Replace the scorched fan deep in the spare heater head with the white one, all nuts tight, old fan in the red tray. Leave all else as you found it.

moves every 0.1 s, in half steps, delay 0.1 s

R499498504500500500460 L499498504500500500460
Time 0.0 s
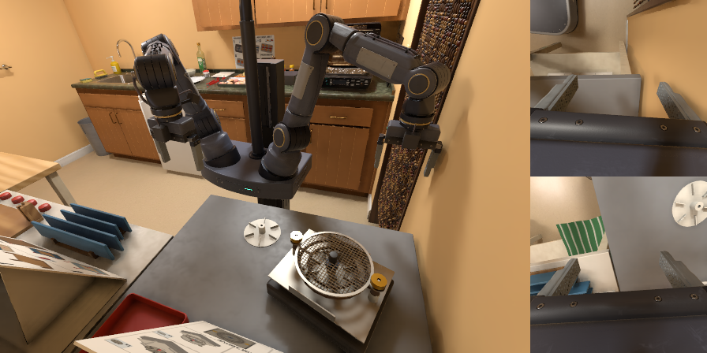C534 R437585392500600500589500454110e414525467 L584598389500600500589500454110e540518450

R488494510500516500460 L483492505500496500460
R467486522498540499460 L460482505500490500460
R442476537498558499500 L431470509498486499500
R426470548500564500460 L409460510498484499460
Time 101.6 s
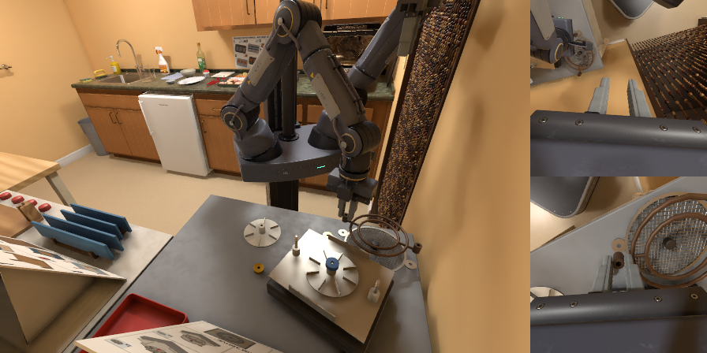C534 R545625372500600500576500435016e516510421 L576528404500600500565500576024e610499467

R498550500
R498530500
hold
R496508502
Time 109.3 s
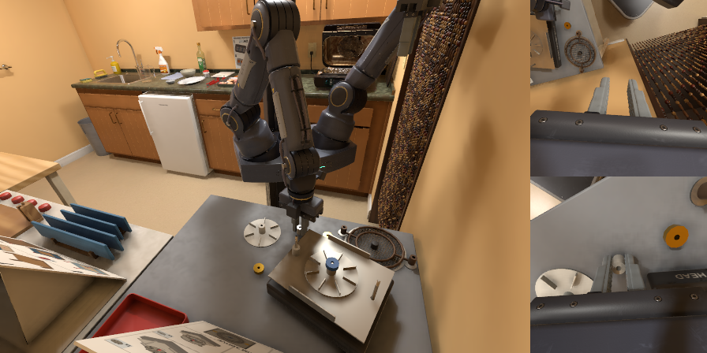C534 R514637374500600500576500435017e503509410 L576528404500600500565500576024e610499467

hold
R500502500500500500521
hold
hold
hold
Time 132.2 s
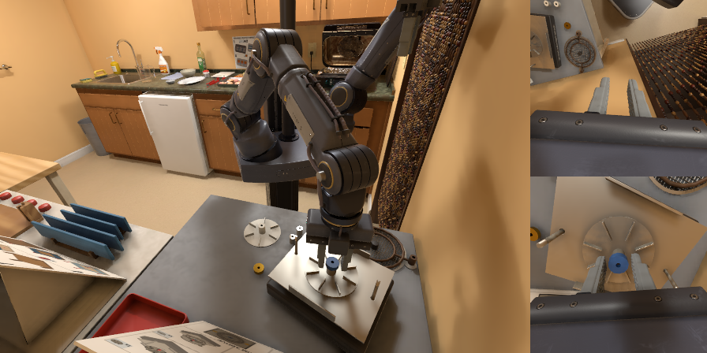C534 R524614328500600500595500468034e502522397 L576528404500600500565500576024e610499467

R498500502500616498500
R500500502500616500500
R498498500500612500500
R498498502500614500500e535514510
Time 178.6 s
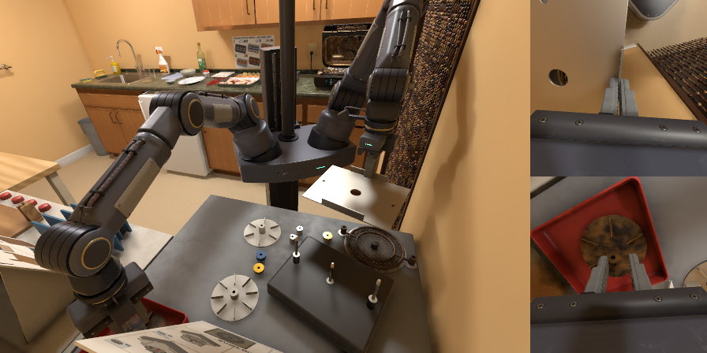C534 R426626310500600500565500576028e448543382 L561598386500600500564499577002e590498445

R572494584
R575496586
R577496588e533430544
R577496590e533438544
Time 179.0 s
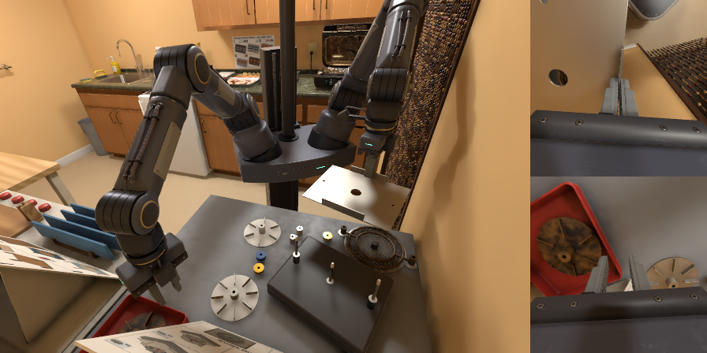C534 R440624325500600499565501576028e453524391 L562598386500600500564499577002e590498445

R577496590e529444545
R575498588e527452541
R577498588e529456541
R577498586
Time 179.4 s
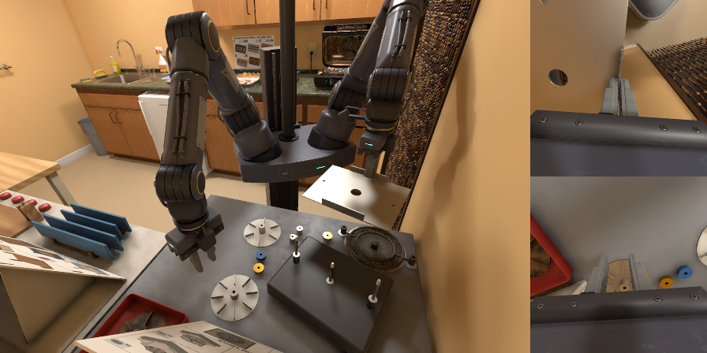C534 R456624343500600499565501576028e460511401 L562598386500600500564500577002e590498445

R577496586
R577496588
R575496588
R575498586
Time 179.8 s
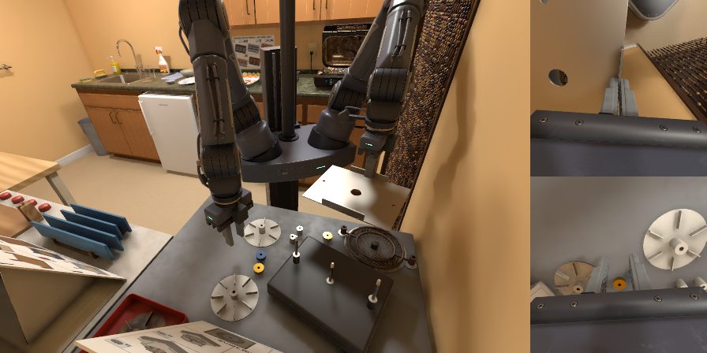C534 R472624361500600500565500576028e465503410 L562598386500600500564499577002e590498445

R563498571500500498500
R546498553
R526498531
hold
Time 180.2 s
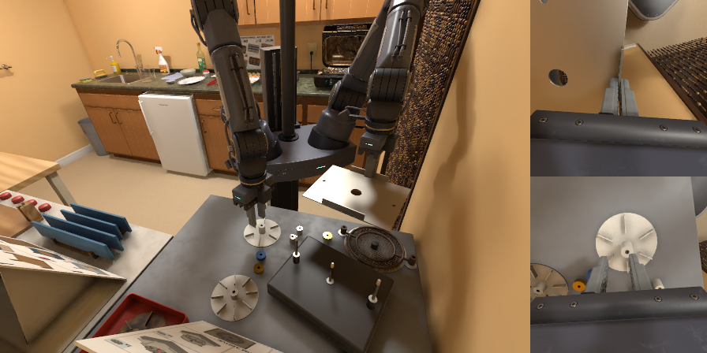C534 R485623376500600499565501576028e471499416 L562598386500600500564500577002e590498445

hold
hold
hold
hold
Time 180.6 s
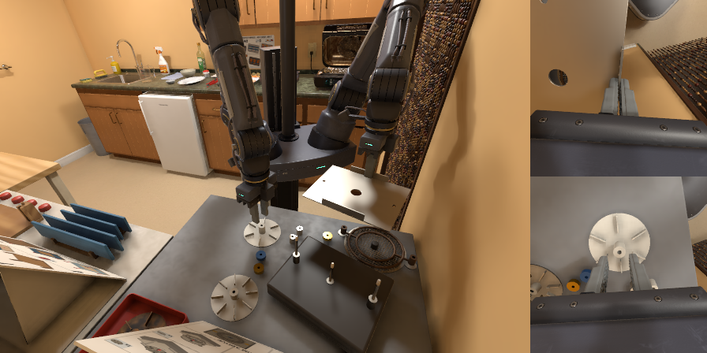C534 R487623377500600500565500576028e471499417 L562598386500600500564500577002e590498445

hold
R498500502
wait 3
R502516502
R504532502
R502542502
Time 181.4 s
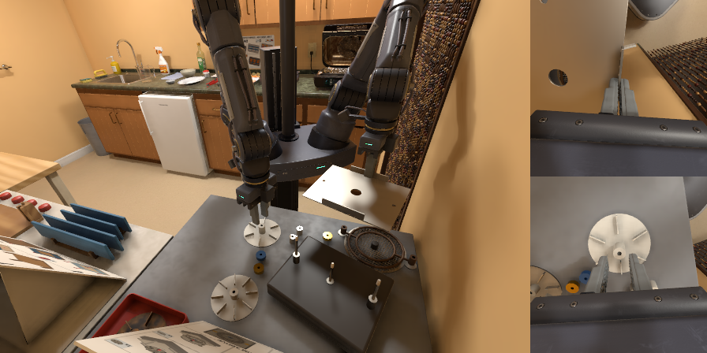C534 R487626377500600500565500576028e471499416 L562598386500600500564500577002e590498445

R500542502
R500534504
R500522504
R500510502
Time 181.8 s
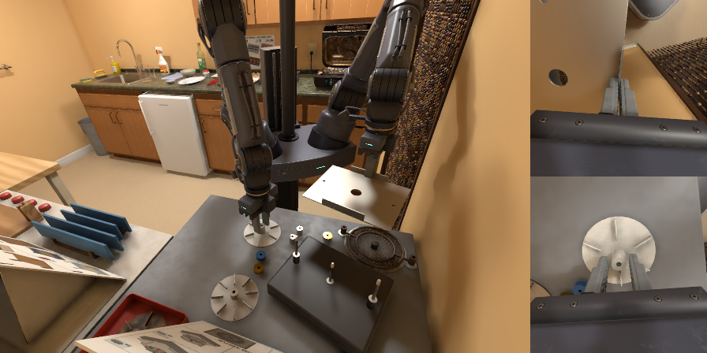C534 R487634377500600500565500576028e475504409 L562598386500600500564500577002e590498445

hold
hold
R500498502500500500472
hold
hold
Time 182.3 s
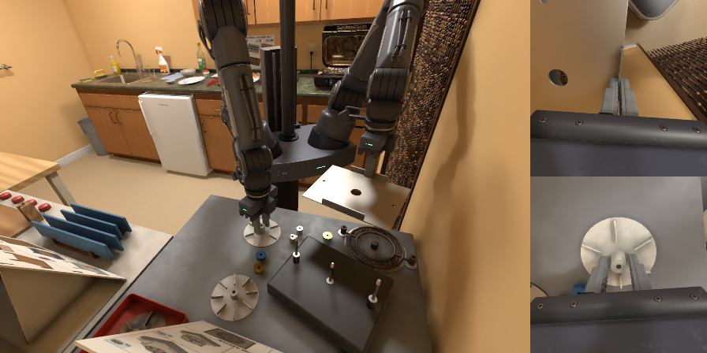C534 R487635377500600500565500576027e475505407 L562598386500600500564500577002e590498445

hold
hold
hold
R500476502
R500450498
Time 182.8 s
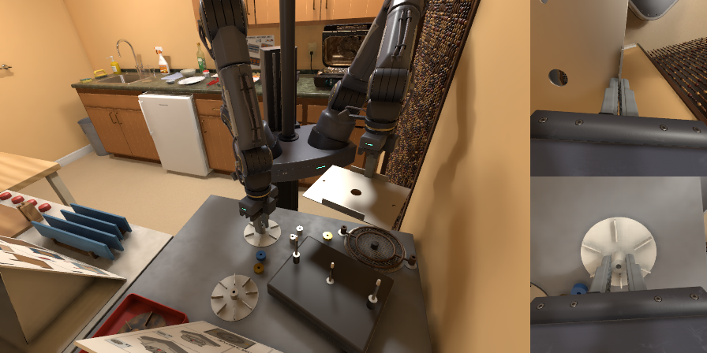C534 R487635377500600500565500576019e475505407 L562599386500600500564500577002e590498445

R506424485
R512412466
R518406450e492480537
R521412439
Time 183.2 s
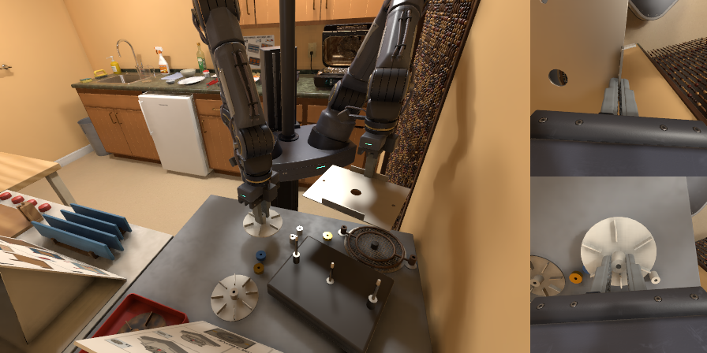C534 R488619372500600500565500576019e471499417 L562598386500600500564500577002e590498445

R522416433
R524422431
R531438424
R543462420
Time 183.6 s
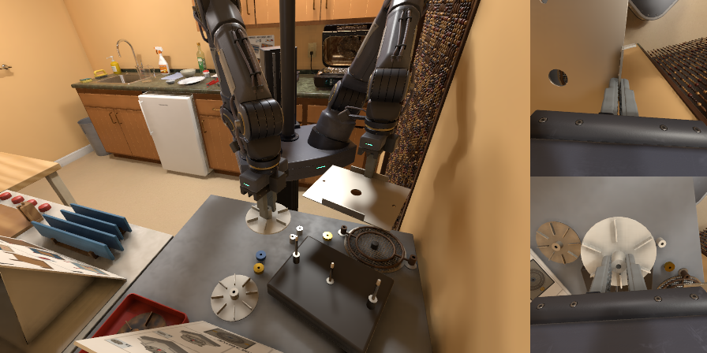C534 R493602357500600500565500576019e471498419 L562598386500600500564500577002e590498445

R564482424
R578492428
R587498435
R586502440
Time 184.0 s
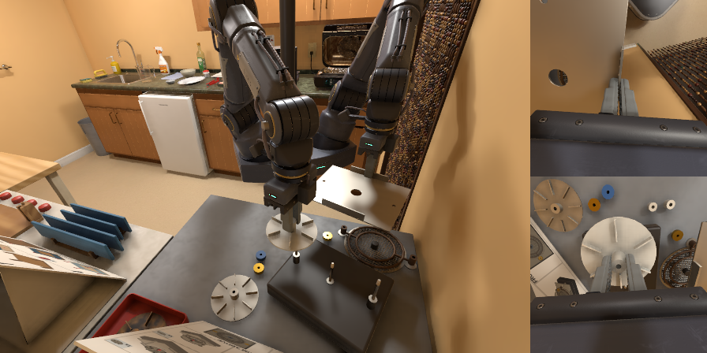C534 R507598341500600500565500576019e481504409 L562599386500600500564500577002e590498445

R584512444
R575524449
R548536466
R519540488
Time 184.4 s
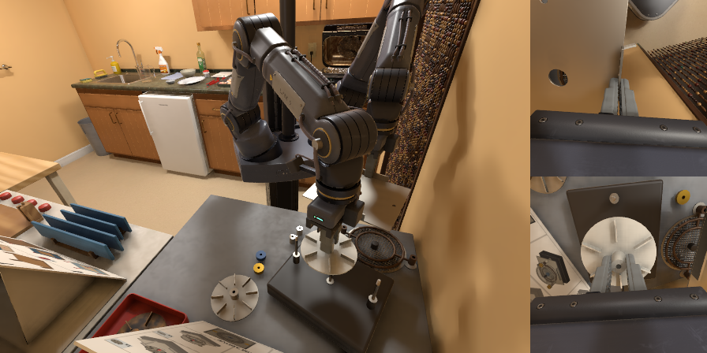C534 R524602330500600500565500576019e493515398 L562599386500600500564500577002e590498445

R502526500
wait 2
R498498502
R498500502
R498506502
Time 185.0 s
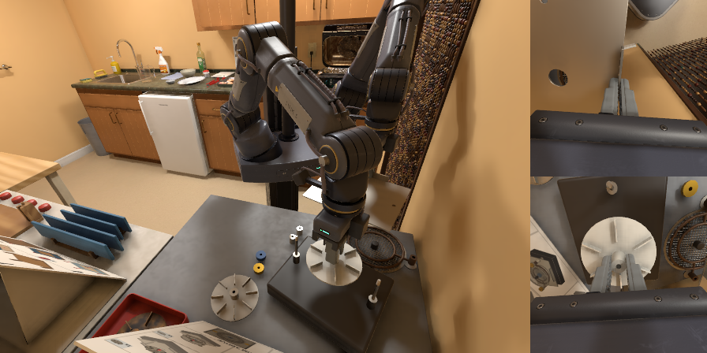C534 R525607329500600500565500576019e495519396 L562598386500600500564500577002e590498445

R498514502
R498518500
R498516500
R500516502
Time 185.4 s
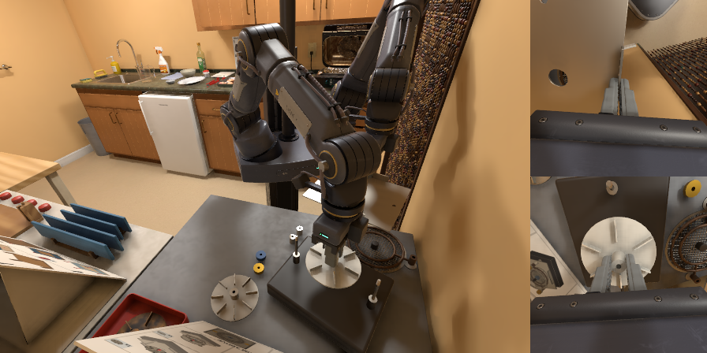C534 R525609329500600500565500576019e495520395 L562598386500600500564500577002e590498445

R500514502
R498508502
R498502502
hold
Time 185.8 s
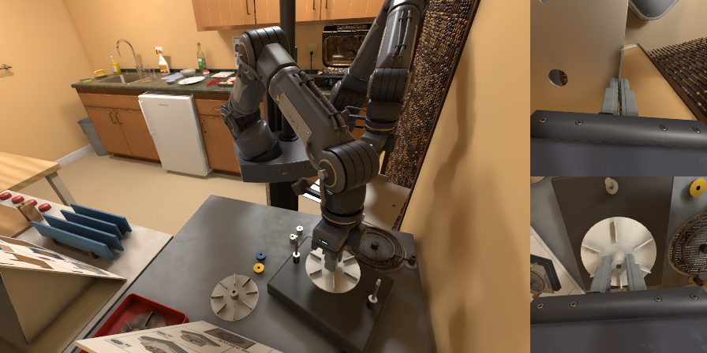C534 R525612329500600500565500576019e495521394 L562599386500600500564500577002e590498445

hold
R500512502
R500528502
R498542502
R498542502
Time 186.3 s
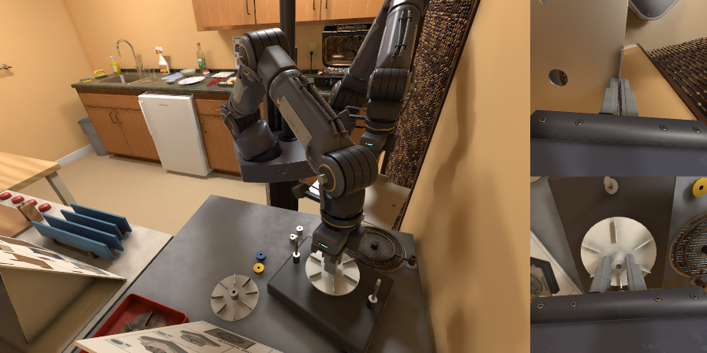C534 R525615329500600500565500576019e496522393 L562598386500600500564500577002e590498445

R498536502
R500524502
R500512502
hold
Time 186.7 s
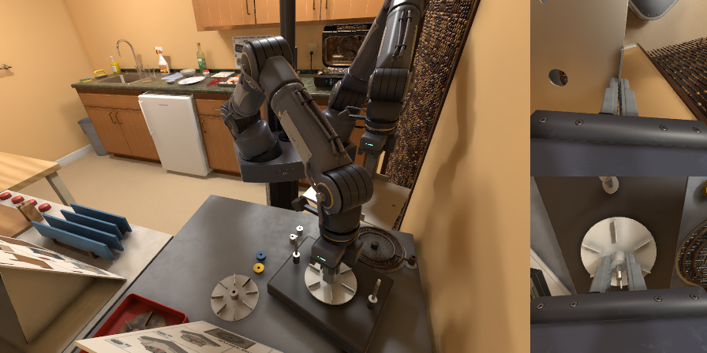C534 R525623328500600500565500576019e497525391 L562598386500600500564500577002e590498445

hold
R498500502500500500510
R498500502500500500509
hold
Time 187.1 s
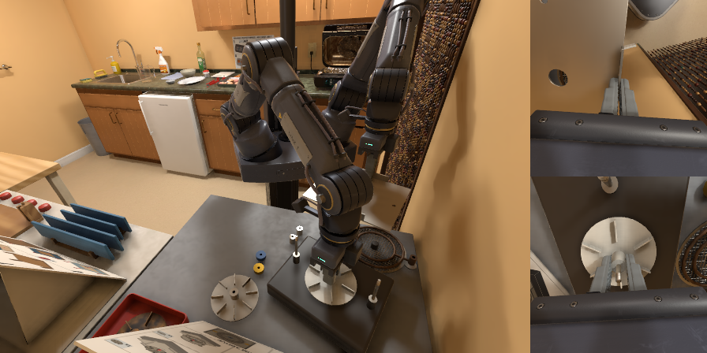C534 R525624329500600500565500576020e497526391 L562598386500600500564500577002e590498445

hold
R500488502
R500470502
R500454502
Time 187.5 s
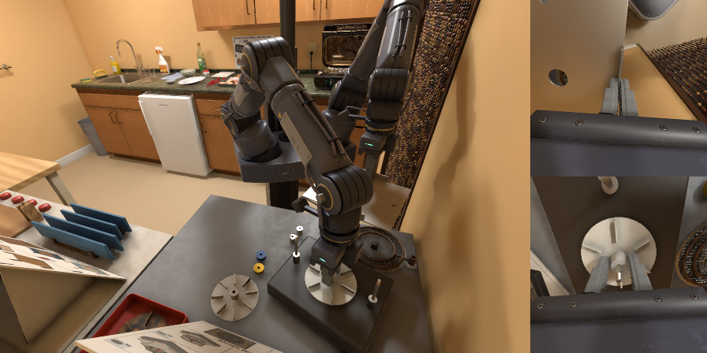C534 R525622329500600500565500576028e497526391 L562599386500600500564500577002e590498445

R498450502
R496438502500502500500
R490420503500508500500e497472523
R466424502500524500500
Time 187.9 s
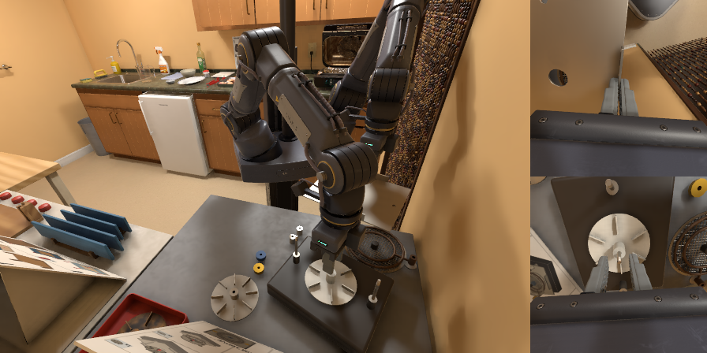C534 R524611329500600500566500575028e495521394 L562599386500600500564500577002e590498445

R432450502500546500500
R408484503500564500500 L493496493
R400504502500568500500 L483496476
R402520502500568500500 L473496455
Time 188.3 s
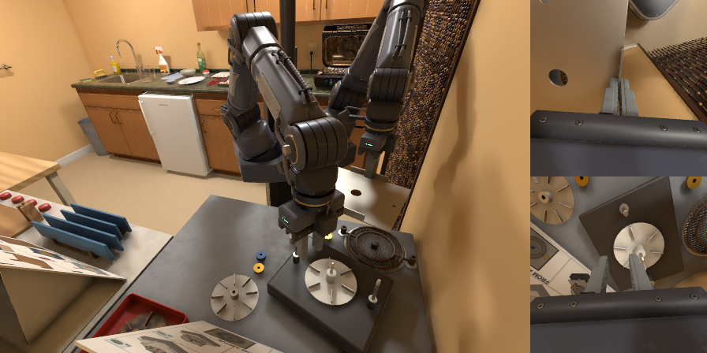C534 R510602329500600499588500548028e490514399 L561598384500600500564500577002e590498445

R405536501500570500500 L462496434
R411546500500568500500 L455496423
R411554500500570500500 L452496415
R416556502500568500500 L452496415e468542431
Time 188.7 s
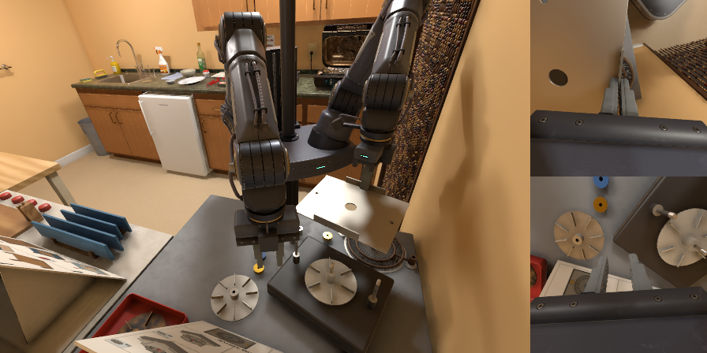C534 R490611328500600499600500499028e485514398 L553598370500600501564499577002e585502434

R418554504500570500500 L452496415
R426548503500570500500 L454498417
R442538503500570500500 L452500419496502502500
R464524502500554500500 L462510434
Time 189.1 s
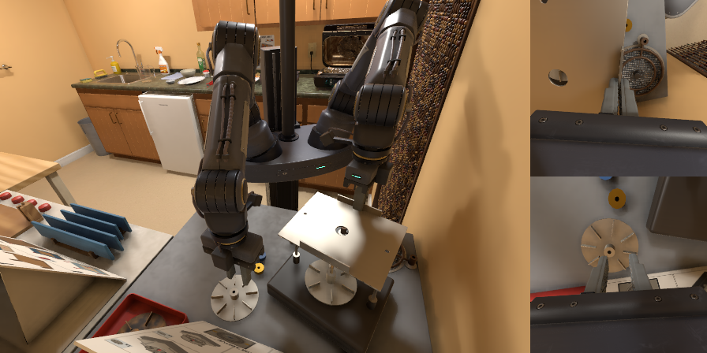C534 R474622328500600500587500451028e482518394 L543598352500600501564499577002e577512420

R486508502500526500500 L479522460
L494522485
R502496504 L500510496
hold
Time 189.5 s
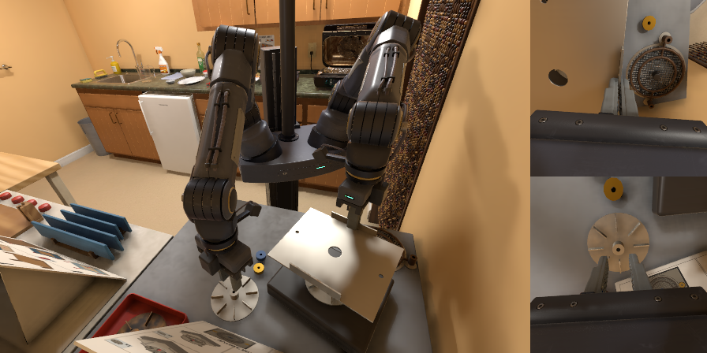C534 R471624328500600500577500436028e482520392 L539603344500600500564500577002e571520412

hold
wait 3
R502498502 L502496504
hold
R502496504
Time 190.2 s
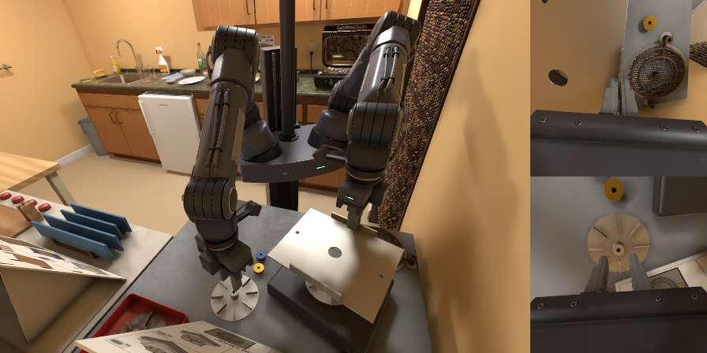C534 R471624328500600500577500436028e482520392 L539603344500600500564500577002e571520412

hold
hold
L500506502
L500514502
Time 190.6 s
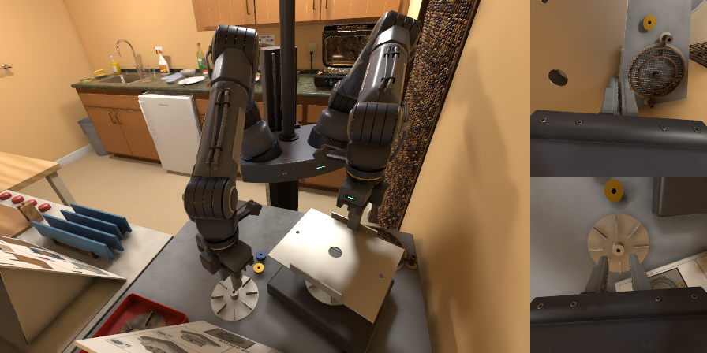C534 R471624329500600500577500436028e482519392 L539603344500600500564500577002e571520412

L500518502
L500516502
L500516504
L500514504
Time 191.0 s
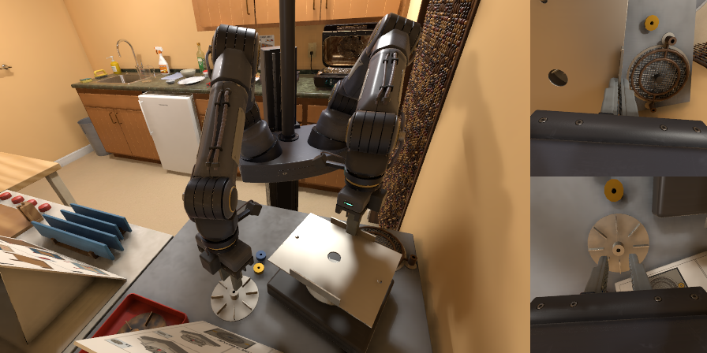C534 R471624329500600500577500436028e482519392 L539607344500600500564500577002e571521412

L500508502
hold
L502498502
hold
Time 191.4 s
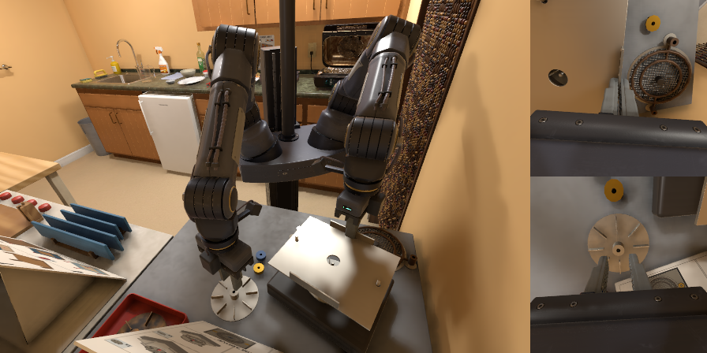C534 R471624329500600500577500436028e482519392 L539609344500600500564500577002e570522411

L502498504
R502498502 L502510504
L502526502
L500540504
L500544504
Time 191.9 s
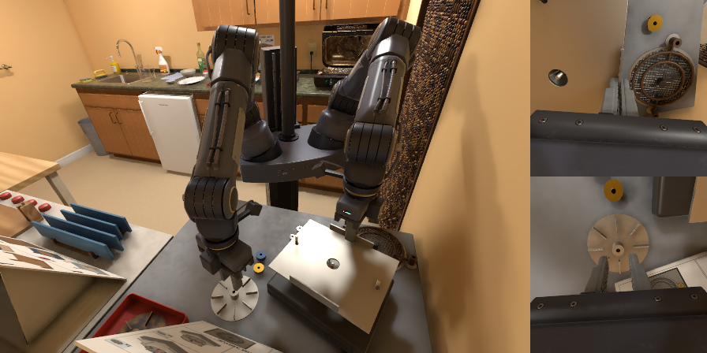C534 R471624328500600500577500436028e482519392 L539613344500600500564500577002e571523410

L500536504
L502524502
L502510502
hold
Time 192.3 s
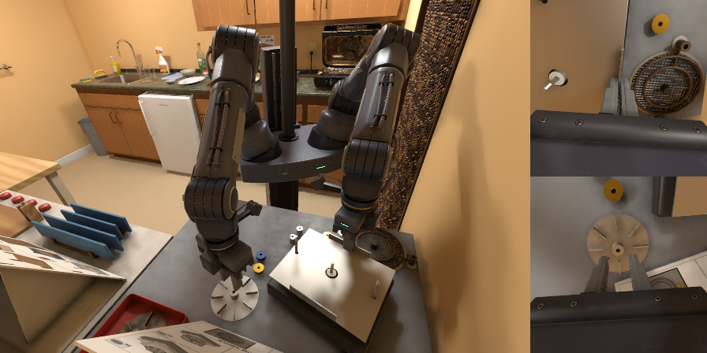C534 R471624328500600500577500436028e482519392 L539620344500600500564500577002e570526408

hold
R500514502500502500500 L500500504500500498517
R500532502 L500496504
R500544502 L500480502
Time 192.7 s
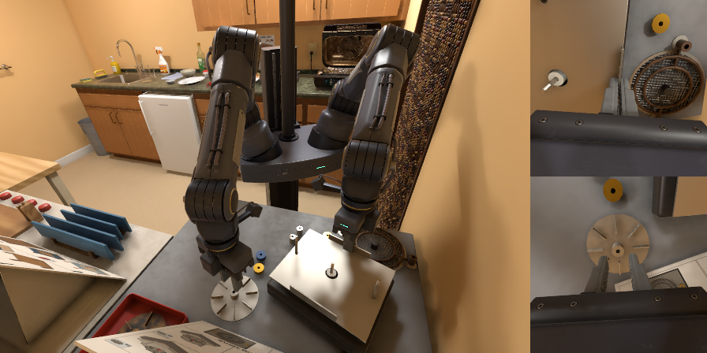C534 R471626328500600500576500435028e482520392 L539620344500600500564500577002e570526408

R500542502 L502456504
R500532504 L505428509
R500522504498500500472 L510408519
R500510502 L522404536e531452543
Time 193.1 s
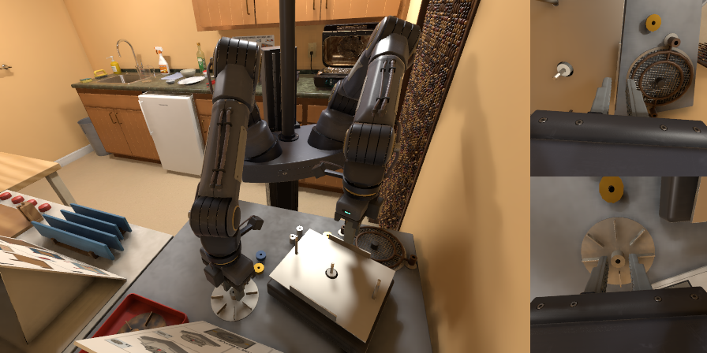C534 R471634328500600500576500435028e482525388 L539609345501600499564500577019e570522411

L534408552e541446554
L541416562
L542416564
L542416566
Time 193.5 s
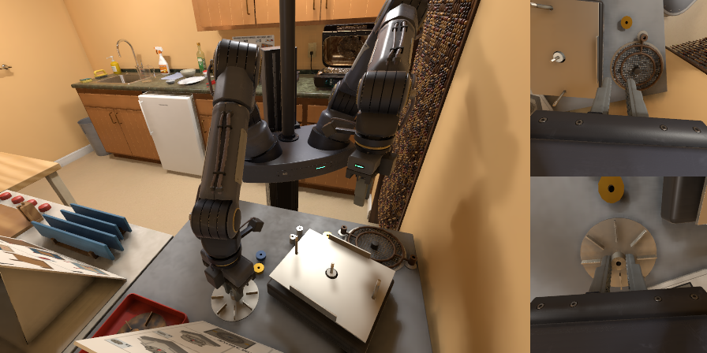C534 R471635328500600500576499435020e482525388 L546591356500600499564500577019e577510422

L542418566
L544418565
L542418566
L542418566
